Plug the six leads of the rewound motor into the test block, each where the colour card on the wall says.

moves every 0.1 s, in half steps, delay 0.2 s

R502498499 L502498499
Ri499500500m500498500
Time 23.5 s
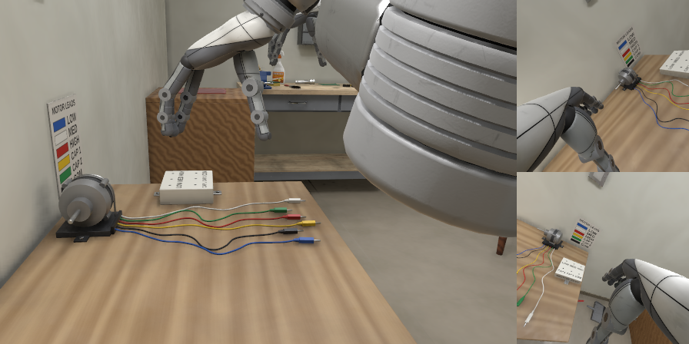C517 R527511509500600500402500521104t509490633i525612635m507613635r489613631e613499552 L489530382500600500598500479104t509510633i525388635m506387635r489387631e526507292

Ri497500500m499479498r500489501
R503498498i494500500m498453484r499455493
Ri493500499m500442458r499437468
Rm501459454r500448443
Rm502483468r500477450
Rr501495477
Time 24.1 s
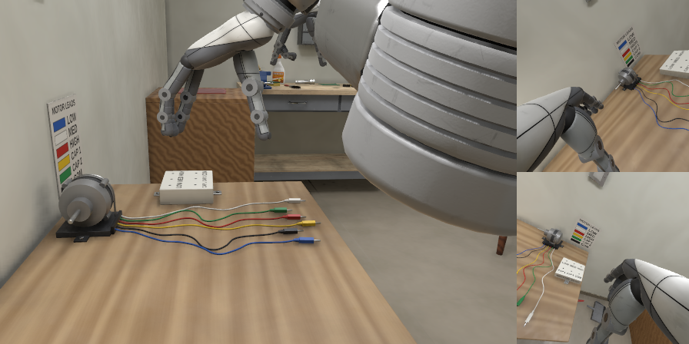C517 R528511509500600500402500521077t509490633i518612634m505555606r488555611e613499552 L489530382500600500598500479104t509510633i525388635m506387635r489387631e525507292

Rm500499493r501499493
Rm500500495r501500497
Rt500504501i499493502
R503498493t501507501i499489502
R502498489t502510500i500487501
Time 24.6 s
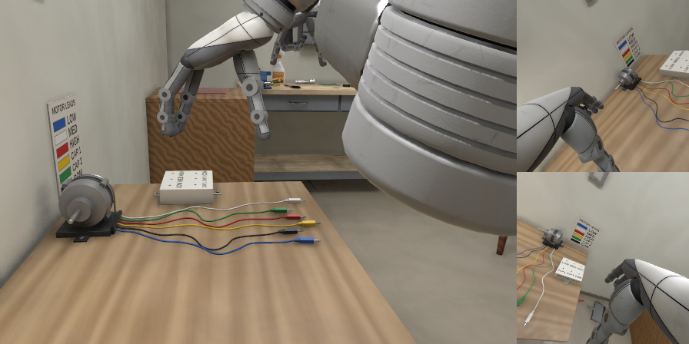C517 R528511509500600500402500521073t509490633i517612634m506547581r489543572e613499552 L489530382500600500598500479104t509510633i525388635m506387635r489387631e525507292

R501498490t501510500i500489500
Rt501510500i500491497
Rt502510497i500491493
Rt502510493i500490490
Rt502510490i500490491
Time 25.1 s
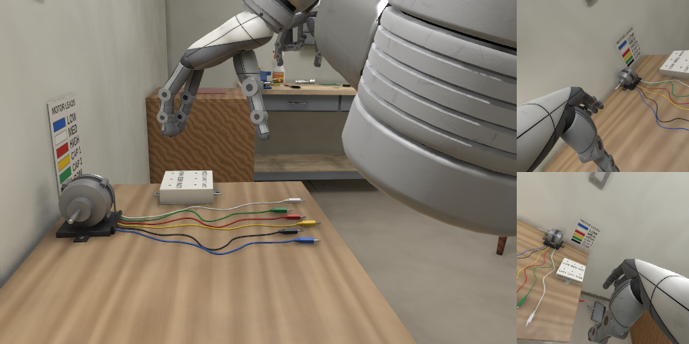C517 R527511508500600500402500521048t511505634i516592634m507547580r489543571e612499551 L489530382500600500598500479104t509510633i525388635m506387635r489387631e525507292

Rt503509491i501491495
R503498498t502510495i501491498
R505496497t501509498i501490500
Ri500495500
Rt501504500i501495500
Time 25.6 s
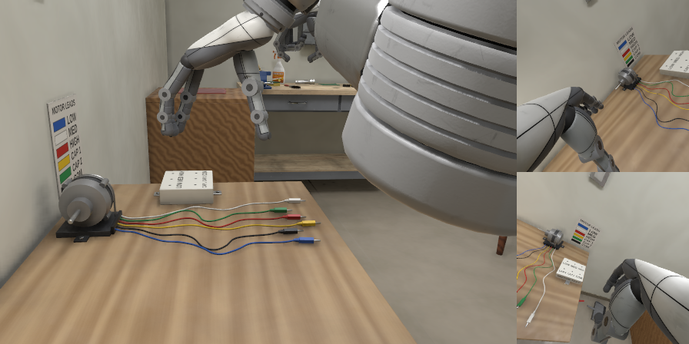C517 R527511508500600500402500521024t515522622i517577624m507547580r489543571e612499551 L489530382500600500598500479104t509510633i525388635m506387635r489387631e525507292

Rt501504500
hold
Rt501505500
R500500493497500499500t500504499i500496499m500500499
R498506482492500498500t501511497i502488495m500500497r500501497
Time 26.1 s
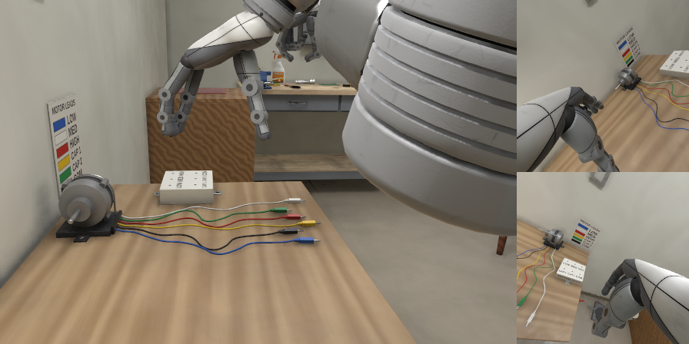C517 R528510508500600500402500521014t516528622i518570624m507547580r489543571e612499551 L489530382500600500598500479104t509510633i525388635m506387635r489387631e525507292

R497512466482500498500t500502500i500499500m500501500r500501500e486510497
R495518450472500497500t500499501i499504502r500500501e486514497
R497522435462502494500m500500502e484520498
R496524418453504491500e479526497
R497522406442506486500e475530495
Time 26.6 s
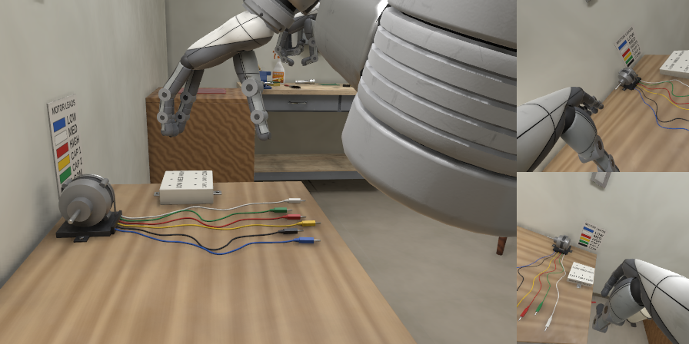C517 R526514499502599484402505521008t517533622i518568624m507547580r489544571e610501551 L489530382500600500598500479104t509510633i525388635m506387635r489387631e525507292

R498516393432508478500e469538494
R501508384422512470500e468544492
R502498381416518460500e467548491
R501486384408524449500e465556487
R494472391403528435500e467560486
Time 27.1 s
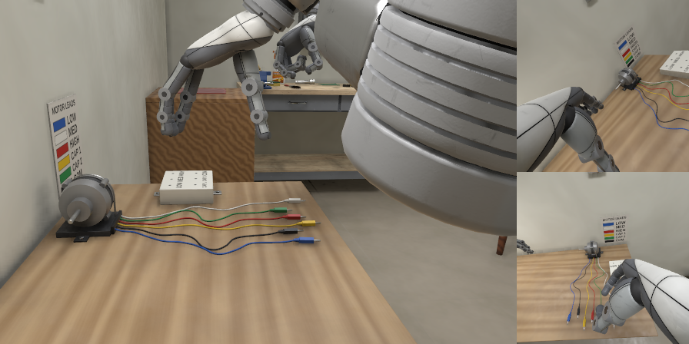C517 R526517470515572433408535517009t517533622i518570624m507547580r489543571e604508550 L489530382500600500598500479104t509510633i525388635m506387635r489387631e525507292

R483464403399532421500e466564482
R466460421398534405500e467566479
R448466441398534391500e466572475 L503500498
R426482461399534375500e467582469
R404508475400534358500e469582465
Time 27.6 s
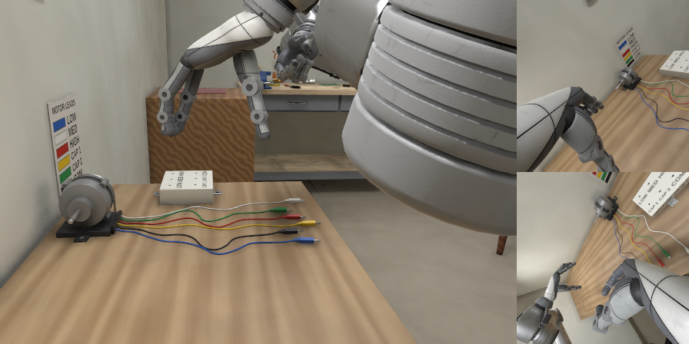C517 R520506444508483402455587481009t517532622i518570624m507547580r489543571e595522546 L489530382500600500598500479104t509510633i525388635m506387635r489387631e525507292

R389550485402530344500e474584462
R382596490405526333500e477584458
R389646485407522326500e478586452
R409690472410520320500e484586451
R433710458413520317500e486582447
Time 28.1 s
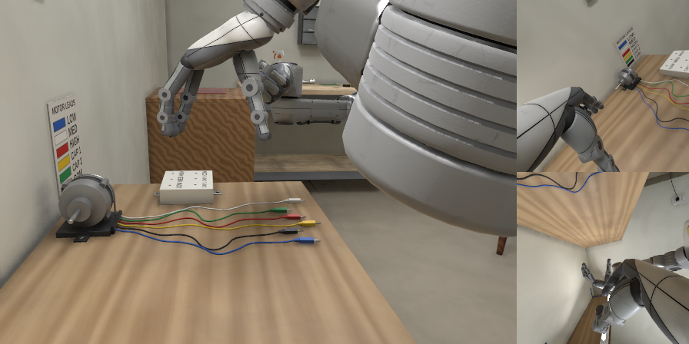C517 R490516441426457447541534415010t517532622i518570624m507547580r489543571e588542538 L489530382500600500598500479104t509510633i525388635m506387635r489387631e526507292

R457692450420524327500e482570445
R472632451435528353500e475548449
R484566458456528380500e469530454
R497520463470522402500e465516459
R519502461480514412500e463508462
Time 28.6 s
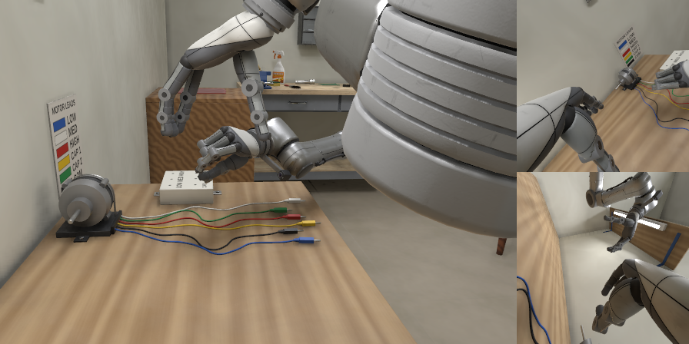C517 R475564431425554462488432427010t517532622i518570624m507547580r489543571e583560525 L489530382500600500598500479104t509510633i525388635m506387635r489387631e526507292

R538502455487506417500e461500464
R557510452500494421500e456486467
R570522458514480431500e451464477
R573532473524468446500e451446492
R569532488528460459500e453434498
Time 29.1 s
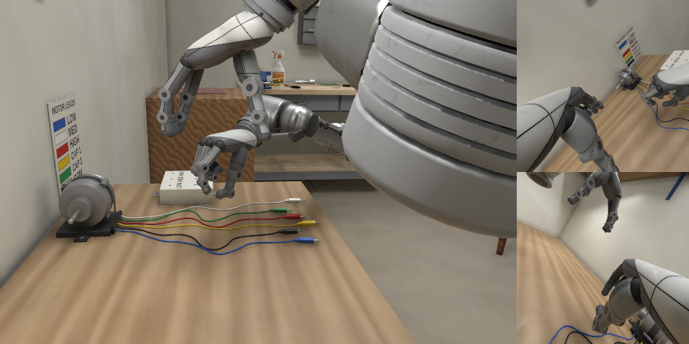C517 R485569420480588457438455436010t517532622i518570624m507547580r489543571e573561515 L489530382500600500598500479104t509510633i525388635m506387635r489387631e526507292

R566526501527456468500e457430500
R563516511520456472500e463432503
R559504516517458474500e467436501
R554494519513460477500e470438498
R549486520510464479500e474440498
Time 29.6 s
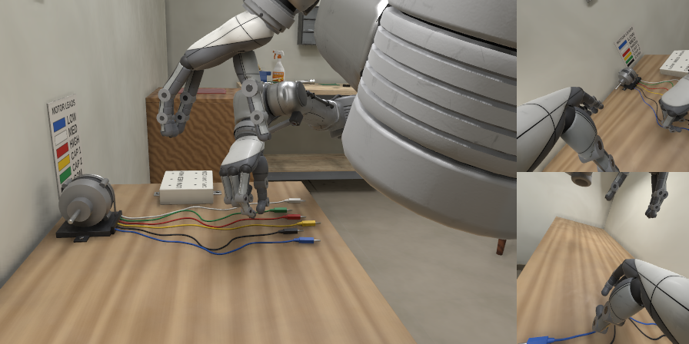C517 R504576419523595477457489410010t517532622i518570624m507547580r489543571e563546515 L489530381500600500598500479104t509510633i525388635m506387635r489387631e526507292

R545482520504470481500e480448499
R539480519503474483500e484458498
R534480518502476484500e485462496
R527480515499480488500e487468495
R521482513499486491500e491474497
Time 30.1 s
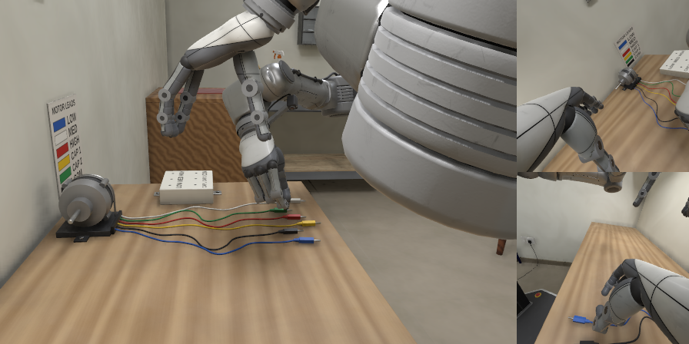C517 R517572424543590493483500401010t517532622i518570624m507547580r489543571e558533515 L489530382500600500598500479104t509510633i525388635m506387635r489387631e526507292

R516486509498490494500e492484496
R509490506499492496500e494492494
R505496504e493494493
Re498500497
hold
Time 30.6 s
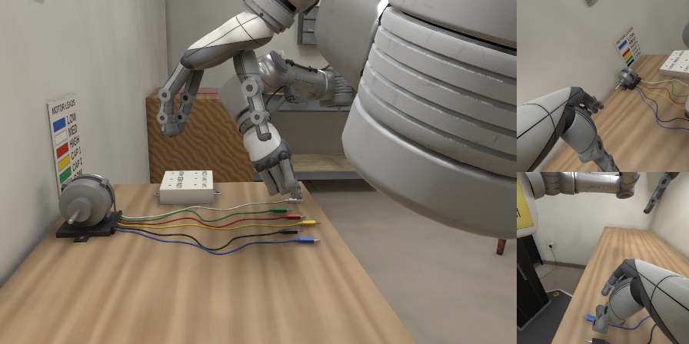C517 R522568426550587497495500400010t517532622i518570624m507547580r489543571e556527515 L489530382500600500598500479104t509510633i525388635m506387635r489387631e526507292

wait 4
R501498502
hold
hold
R503504501
R503522501
R503544501500498500500
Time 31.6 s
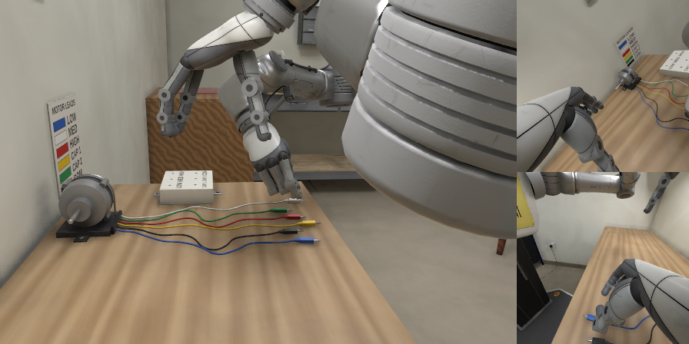C517 R522569426550587497495500400010t517532622i518570624m507547580r489543571e556526515 L489530381500600500598500479104t509510633i525388635m506387635r489387631e526507291

R502560499
R502564499
R504562499501498502500
R504552499e499524488
R503530501
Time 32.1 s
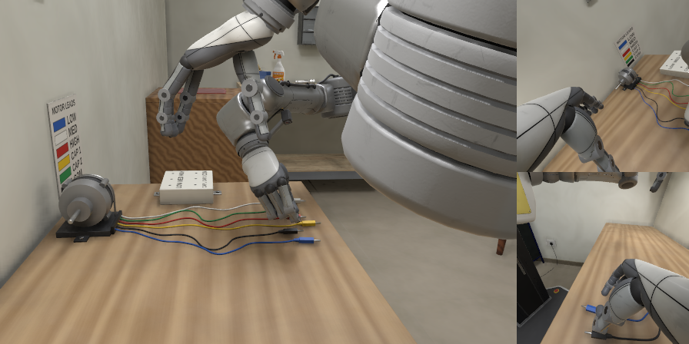C517 R522582426550586498496500400010t517532622i518570624m507547580r489543571e557533513 L489530381500600500598500479104t509510633i525388635m506387635r489387631e526507292

hold
hold
hold
hold
R522500497
R540506495
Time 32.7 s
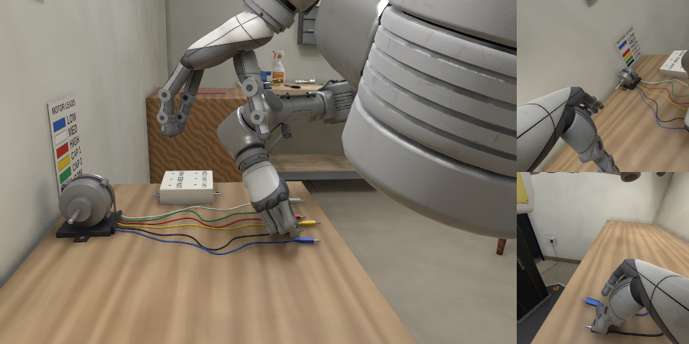C517 R522588426550587499496500400010t517532622i518570624m507547580r489543571e557536512 L489530381500600500598500479104t509510633i525388635m506387635r489387631e526507291

R535518495497500499500
R518526498
R497522499
R484510501
R488504501
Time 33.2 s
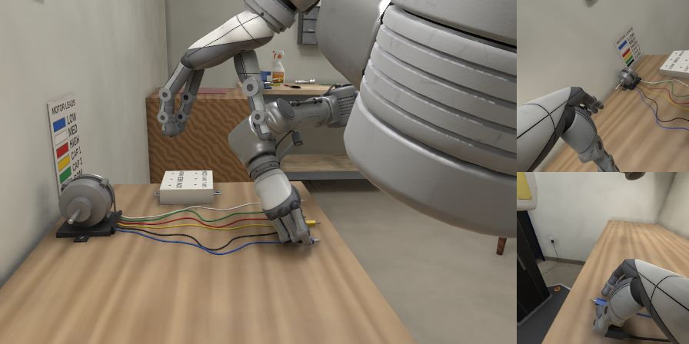C517 R527591425550587498496499400010t517532622i518570624m507547580r489543571e560539515 L489530382500600500598500479104t509510633i525388635m506387635r489387631e526507291

R499506503
R505506504
Rt500499500
hold
Rt500501500i500498500
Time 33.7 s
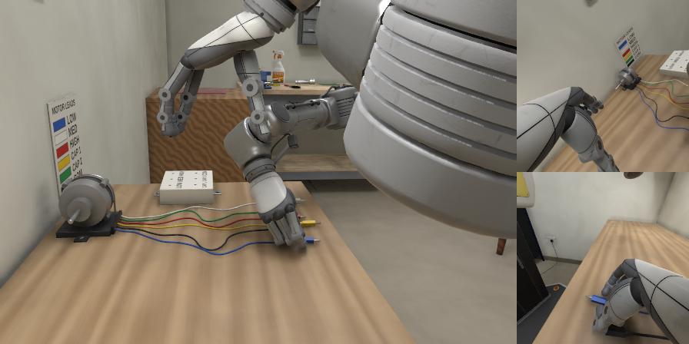C517 R525593425550587498496499400009t517533622i518570624m507547580r489543571e559540513 L489530381500600500598500479104t509510633i525388635m506387635r489387631e526507292

Rt501504500i501495500
hold
Ri500495500
Rt501504500i500496500
Ri500496501
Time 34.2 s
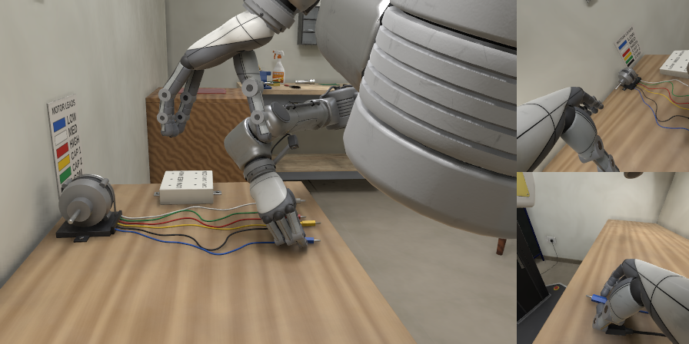C517 R525593425550587498496499400004t517535622i519565623m507547580r489543571e559540513 L489530382500600500598500479104t509510633i525388635m506387635r489387631e526507292

Rt500504501i500496501
Rt499500500i500499499
Rt500503499i500497498m500500498r500500498
Rt500506497i501494496m500500496r500500497
Rt500506498r500500497
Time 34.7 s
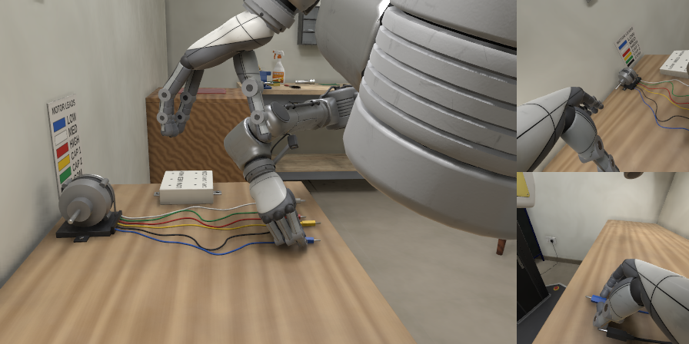C517 R525593425550587498496499400000t518538622i519563624m507547580r489543571e559540513 L489530381500600500598500479104t509510633i525388635m506387635r489387631e526507292

Rt500506498i501493497m500500497r500500497
Rt500506499i501494498m500500497r500500497
Rt500506499m500500497r500500497
Rt500506499m500500497r500500497
Rt500506499m500500497r500501497
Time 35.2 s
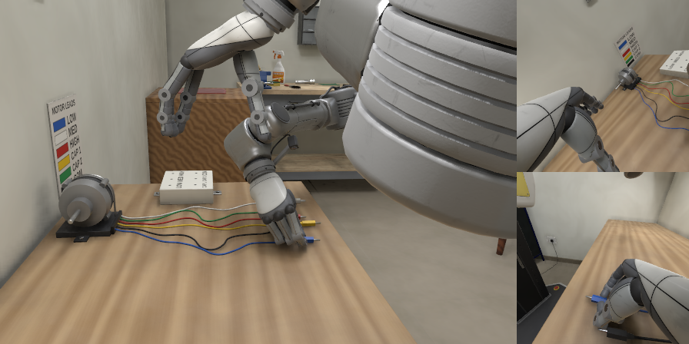C517 R525593425550587498496499400000t518539621i519561623m507547575r489544567e559540513 L489530382500600500598500479104t509510633i525388635m506387635r489387631e526507292

R503498501
R501476502501500502500t500506498m500500497r500501497
R496450508501500504500t500505499i501495498
R472434523501502516500t500502499i501497499m500501498r500501498e498456518
R450434541501504526500i500498499m500501500r500501500e502450525
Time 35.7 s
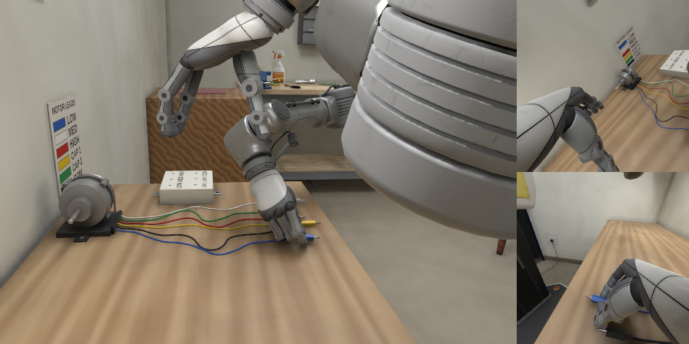C517 R525590426549587498496500400000t518539622i519562623m507547570r489545562e559540514 L489530382500600500598500479104t509510633i525388635m506387635r489387631e526507292

R433440555502504535500m500501502r500500502e505452525
R426446559502504539500t500502500e510460525
R424450559502504539500i501497499m500500502r500500502e509466520
R425456560502504539500t500503499i501496498e511472519
R423462561503504541500t500504499i501495498e512478518
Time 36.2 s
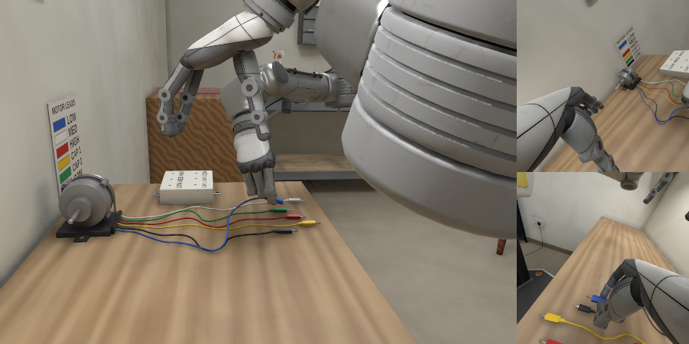C517 R509575438524597498493500400001t518538622i519562623m507548571r489545563e561528520 L489530382500600500598500479104t509510633i525388635m506387635r489387631e526507292

R424466559502504542500t500505498m500500498r500500499e514486517
R425472560502504542500t500506498i501494497r500501498
R425482560502504539500t500506498m500501497
R425488560502504539500t500507498i501493497r500501498
R424494559503504541500t500507498
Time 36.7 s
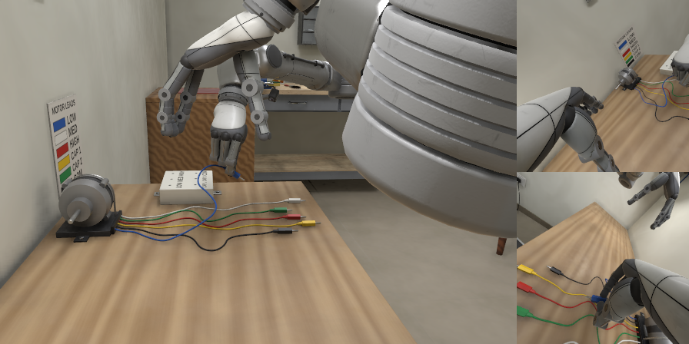C517 R489567452492600500490499401000t518538622i519562623m507548570r489546562e565522526 L489530382500600500598500479104t509510633i525388635m506387635r489387631e526507291

R424502559502506542500t500507498
R424506559502506542500
R425510557503504541500e503526498
R424510556503504541500e501526494
R437510547502504535500
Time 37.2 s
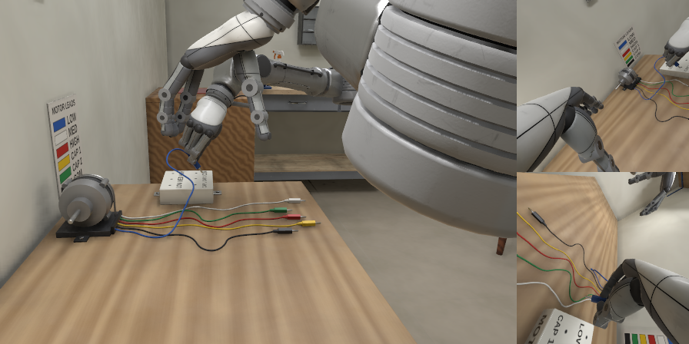C517 R467566468458591503487497401000t518539622i519561623m507549568r489547561e568526528 L489530382500600500598500479104t509510633i525388635m506387635r489387631e526507291

R454510536502504528500
R475504520501502516500
hold
Rt500505498i501494497
R503500498501502502500t500503499i501497498
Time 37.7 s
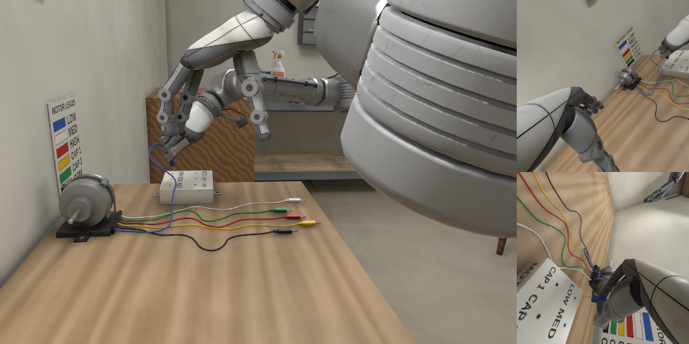C517 R451567479436576506485495401000t518539622i519561623m507549568r489547561e568532527 L489530382500600500598500479104t509510633i525388635m506387635r489387631e526507291

Rt500502499i501498499m500499501r500499501
Rm500499503r500499502
Ri500497499r500499503
Rm500500502
R503496498
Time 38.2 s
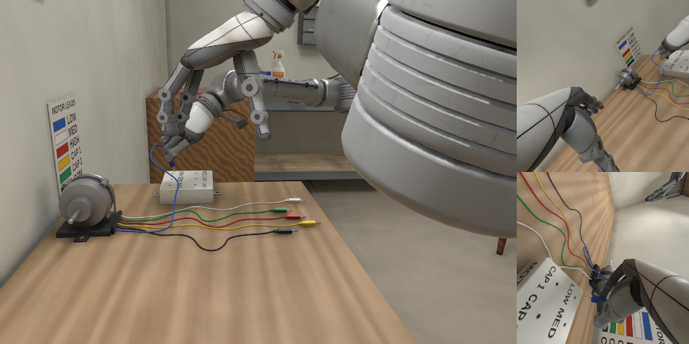C517 R451568479435576507484495401000t518538622i520562623m507548570r489546562e569532527 L489530382500600500598500479104t509510633i525388635m506387635r489387631e526507292

R502496496
hold
hold
hold
R503502498501500509500
R505506497502500518500
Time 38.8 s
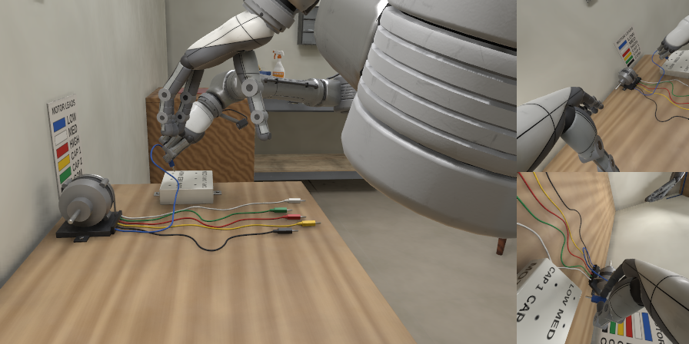C517 R451567479435576507484495401001t518538622i519562623m507548571r489545564e569532527 L489530382500600500598500479104t509510633i525388635m506387635r489387631e526507292

R506512498503500527500m500500501
R504514499503500534500
R503516498505500535500t500503500
R504518495505502533500t500504499i501496498
R504522495503502522500t500505499i501495498m500500499r500500499
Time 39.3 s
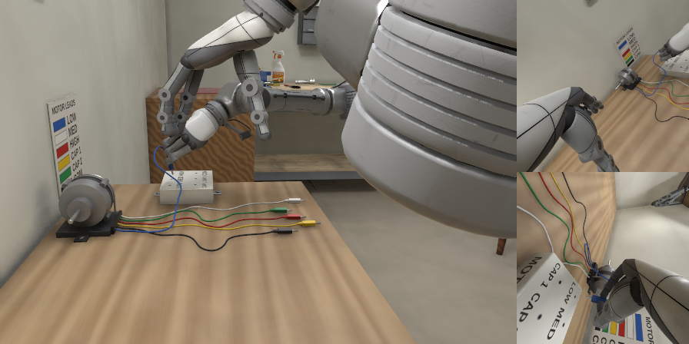C517 R451569479423563508485495401000t518538622i519562623m507548572r489545564e574538529 L489530382500600500598500479104t509510633i525388635m506387635r489387631e526507291

R505524497501500512500t500505498i501494497m500501497r500501498
R502516499t500504499i501495498
R502506499499500503500t500502499i500497499m500500499r500500499
Rm500499501r500499501
Rm500499502
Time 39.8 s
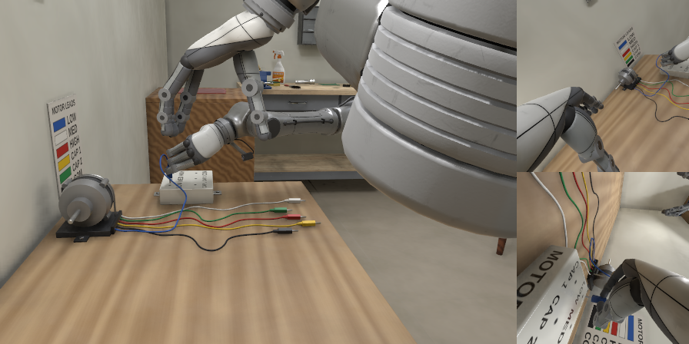C517 R451574478414550510486495401000t518539622i519562623m507549569r489546562e578548529 L489530382500600500598500479104t509510633i525388635m506387635r489387631e526507292

Rr500499502
hold
R503498501
hold
R503502501
R503506501
R503510501
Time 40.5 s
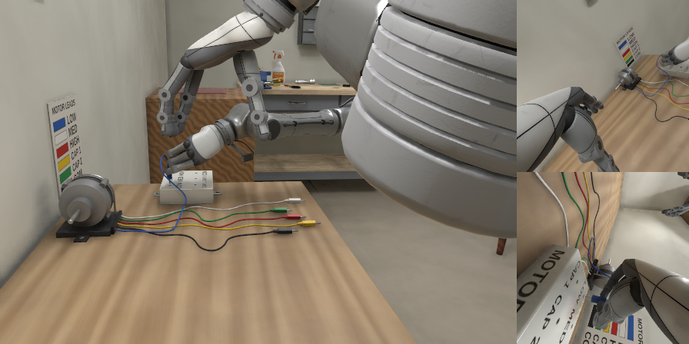C517 R451574478413549510485494401000t518538622i519562623m507547571r489545564e579549529 L489530382500600500598500479104t509510633i525388635m506387635r489387631e526507292

R503508501
hold
R503502501
Rt500503499i501496498m500500501
Rt500504499i501495498m500501500r500501499
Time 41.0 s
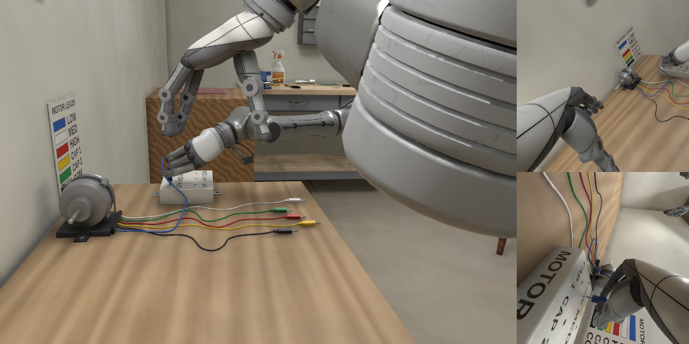C517 R451576479413549510486494401000t518538622i519562623m507547571r489545564e579549528 L489530382500600500598500479104t509510633i525388635m506387635r489387631e526507292

Rt500505499m500501499r500501498
Rt501512496i502488494m500500499r500500499
R502500499t502521491i504480488
R502504499t503529486i506473481m500500499
R502508499t503528486r500501499
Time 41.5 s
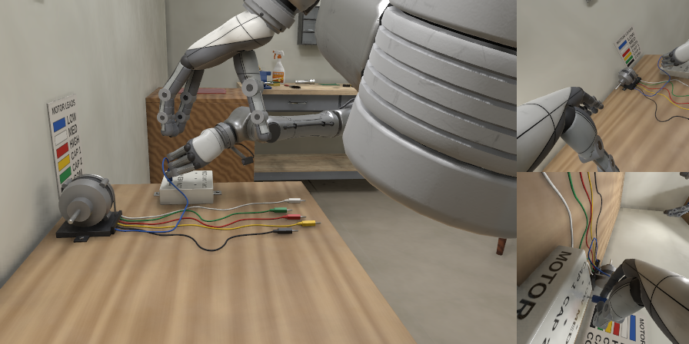C517 R451576479413549510486494401000t518539621i519561623m507548570r489546562e579549528 L489530382500600500598500479104t509510633i525388635m506387635r489387631e526507292

R502512499t503528486m500501498r500501498
R500516500t503528486
R500518500t503528486
R503518501t503528486
R503522501t503528486
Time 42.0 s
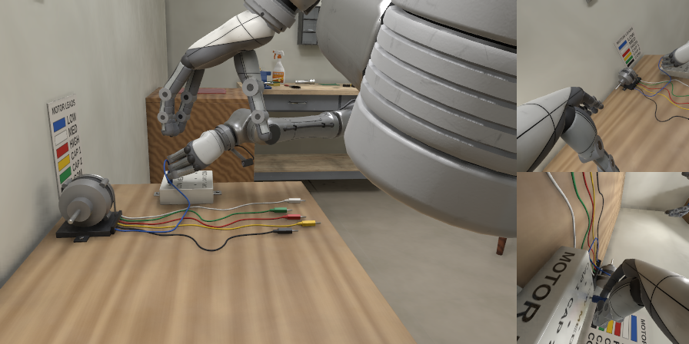C517 R451577479413549510485494401000t518540621i519560622m507549568r489546561e579550528 L489530382500600500598500479104t509510633i525388635m506387635r489387631e526507292

R500526500t503528487i506474483
R500528500t503528487
Rt503528487
Rt503528486
Rt503528486
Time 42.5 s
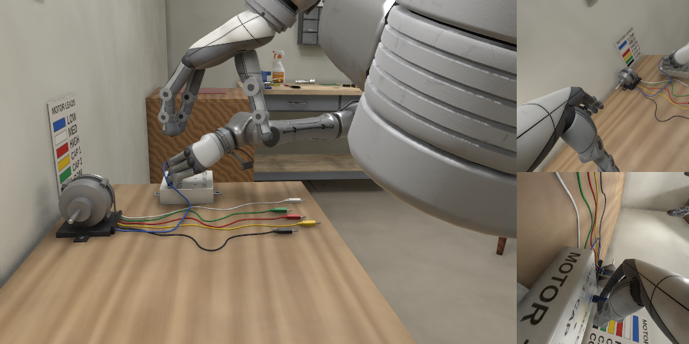C517 R450579479413548510486494401000t518540621i519560622m507549568r489546561e579550527 L489529381500600500598500479104t509510633i525388635m506387635r489387631e525507292

Rt503528486
R503516501t503528487
R503508501t503528487
R503502501t503528486
R502496499t503528486i506474482
R502494499t503528486
Rt503528486
Rt503526488i506476484m500500499r500501499
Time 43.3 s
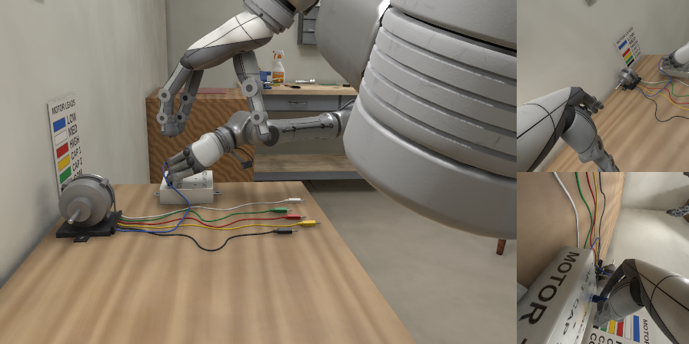C517 R450579479414549510485494401000t518540621i519560622m507549568r489546561e579550528 L489530382500600500598500479104t509510633i525388635m506387635r489387631e525507292

Rt502521491i504480488m500500498
Rt501516494i503485492m500501498r500501498
Rt501517493i503484491
R503502501t502520492i504481489r499500500
R503506501t501510496i501490495m500499501r500500501
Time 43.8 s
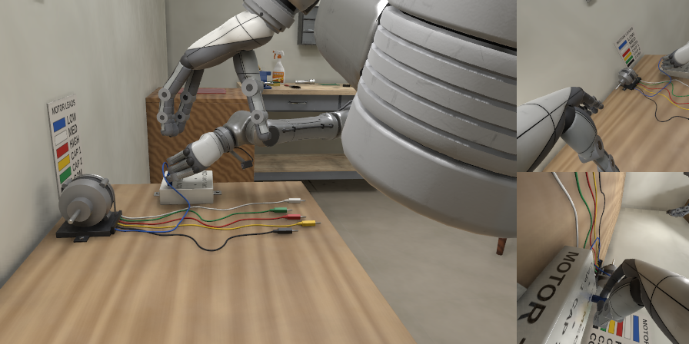C517 R450579479414549510485494401000t518539621i520560623m507549566r489547559e579550528 L489530382500600500598500479104t509510633i525388635m506387635r489387631e526507292

Rt500499500i499500500m500499500
R502506499
Rt500499500i501500500
Ri501500500
Rt500499500i500501500
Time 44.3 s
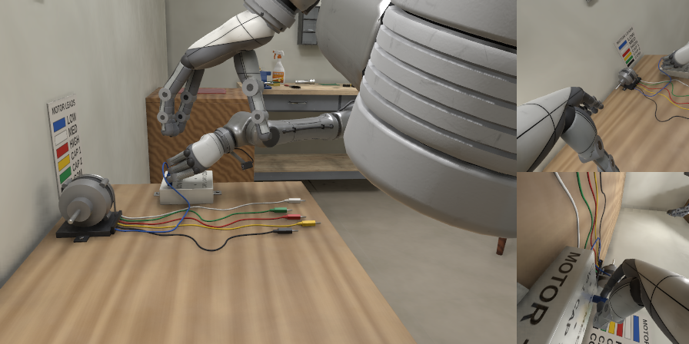C517 R450579479413549510485494401002t518538621i519562623m507549566r489547560e579550528 L489530382500600500598500479104t509510633i525388635m506387635r489387631e526507292

Rt499496500i499505499m500500501
Rt499494500i499507499m500499506r500498505
R504496499i499506500m500498509r500497507
R518482498t500498501i499503501m500499509r500499506
R537466494502500499500m499500507r500499506
